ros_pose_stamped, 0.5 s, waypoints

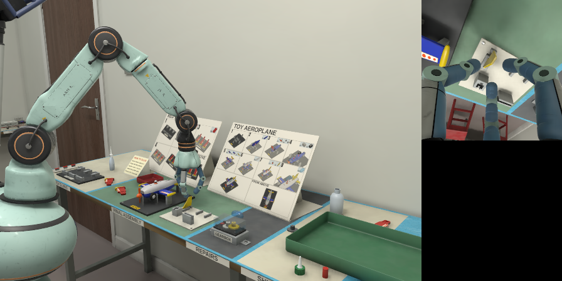R 375 -251 73, 0 0 -100, -2 -100 0, 36, tips 0 -26 146, 22 13 147, -22 13 147. Base. Camera -476 -1157 518, 72 67 -21, 68 -73 -2
pose: {position: {x: 0.3747, y: -0.2510, z: 0.0728}, orientation: {x: -1.000, y: 0.011, z: -0.001, w: 0.001}}
gripper: {position: 0.0356}
thumb: {thumb_x: 0.0000, thumb_y: -0.0259, thumb_z: 0.1463}
index: {index_x: 0.0224, index_y: 0.0127, index_z: 0.1466}
middle: {middle_x: -0.0223, middle_y: 0.0129, middle_z: 0.1467}
base: {forward: 0.0000, left: 0.0000, turn_left: 0.000}

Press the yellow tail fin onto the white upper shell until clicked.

pose: {position: {x: 0.3774, y: -0.2507, z: 0.0623}, orientation: {x: -1.000, y: 0.010, z: -0.002, w: -0.001}}
gripper: {position: 0.0353}
thumb: {thumb_x: 0.0000, thumb_y: -0.0260, thumb_z: 0.1463}
index: {index_x: 0.0225, index_y: 0.0128, index_z: 0.1465}
middle: {middle_x: -0.0222, middle_y: 0.0126, middle_z: 0.1467}
base: {forward: -0.0001, left: -0.0002, turn_left: 0.000}
